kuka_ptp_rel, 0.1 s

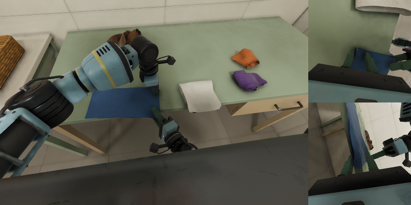R joints 24 27 -51 122 -51 -37 -21, 427 -43 803, 91 40 -14, 16 -2 99, 36. L joints 98 2 -76 70 72 -85 -32, 538 -67 824, -1 -19 -98, -100 10 0, 32. Torso joints 392. Base. Head -8 58. Camera 187 -9 1281, 52 -7 -85, -14 -99 0

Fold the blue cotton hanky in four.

R: PTP_REL {A1 0.03, A2 0.04, A3 -0.14, A4 0.38, A5 0.24, A6 -0.34, A7 -0.34}
R: GRIP(21.9)
L: PTP_REL {A1 -0.08, A2 0.02, A3 -0.03, A4 0.00, A5 -0.05, A6 0.07, A7 -0.02}
